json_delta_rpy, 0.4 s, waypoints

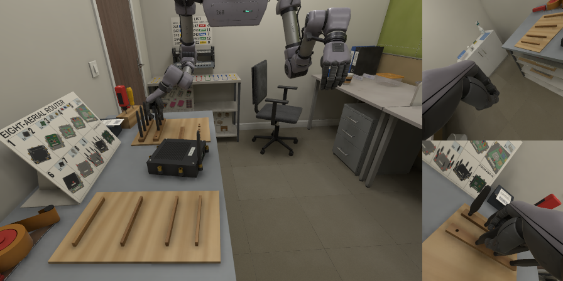R 198 -393 967, -1 0 -100, 8 -100 0, 19, tips 15 31 124, 22 65 125, 5 66 125, -11 41 65, -27 37 59. L 468 280 1167, 1 0 -100, -97 25 -1, 0, tips 14 -39 124, 21 -48 125, 5 -49 125, -11 -51 122, -29 -52 109. Base. Camera 1220 -70 1366, -88 -4 -47, -3 100 -3

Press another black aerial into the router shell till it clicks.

{"right": {"position": {"x": 0.0, "y": 0.0, "z": -8.0}, "rotation": {"roll": 0.0, "pitch": -0.1, "yaw": 0.0}, "grip": 0.12, "thumb": {"thumb_x": 0.0, "thumb_y": 3.7, "thumb_z": 0.6}, "index": {"index_x": -0.2, "index_y": -6.6, "index_z": 0.3}, "middle": {"middle_x": 0.0, "middle_y": -4.0, "middle_z": 1.0}, "ring": {"ring_x": 0.1, "ring_y": -0.6, "ring_z": 1.5}, "little": {"little_x": 0.0, "little_y": 1.0, "little_z": 0.1}}, "left": {"position": {"x": 1.0, "y": -0.7, "z": 0.1}, "rotation": {"roll": 0.0, "pitch": -0.3, "yaw": -0.2}, "thumb": {"thumb_x": 0.9, "thumb_y": -2.9, "thumb_z": -1.0}, "index": {"index_x": 0.0, "index_y": -2.7, "index_z": -0.1}, "middle": {"middle_x": 0.0, "middle_y": 0.3, "middle_z": -0.2}, "ring": {"ring_x": -0.5, "ring_y": -0.7, "ring_z": 0.0}, "little": {"little_x": 0.0, "little_y": 0.2, "little_z": 0.0}}, "base": {"forward": 0.3, "left": 0.0, "turn_left": 0.0}}
